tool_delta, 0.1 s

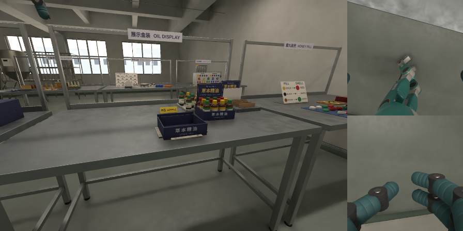R 691 -37 -103, 33 93 17, 82 -37 45, 14, tips 0 -16 145, 12 15 147, -12 15 147. L -333 -122 298, 0 100 0, 89 0 46, 126, tips 0 75 145, 12 -74 147, -12 -74 147. Base. Head 29 17. Camera 267, 0 29 96, 100 0 0

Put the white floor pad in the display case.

R500501501500500500499i500500499m500500499 L500501500 B508491512 E499500
